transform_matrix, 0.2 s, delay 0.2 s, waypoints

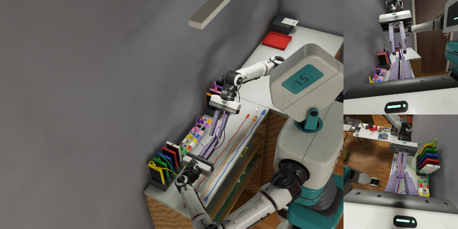R 429 79 221, 0 64 -76, 100 0 0, 25. L 429 91 186, 0 -100 1, -100 0 0, 6. Base. Camera -141 1035 1544, 44 -53 -72, -83 -55 -11
right matrix: -0.001 1.000 -0.002 0.429 0.764 0.002 0.645 0.079 0.645 -0.001 -0.764 0.221; gripper: 0.025
left matrix: 0.002 -1.000 -0.003 0.429 0.006 0.003 -1.000 0.091 1.000 0.002 0.006 0.186; gripper: 0.006
base: 0.000 0.000 0.000

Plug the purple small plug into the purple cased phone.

right matrix: 0.000 1.000 0.001 0.429 0.764 0.000 0.645 0.083 0.645 0.001 -0.764 0.216; gripper: 0.000
left matrix: 0.000 -1.000 -0.006 0.429 0.003 0.006 -1.000 0.091 1.000 0.000 0.003 0.186; gripper: 0.000
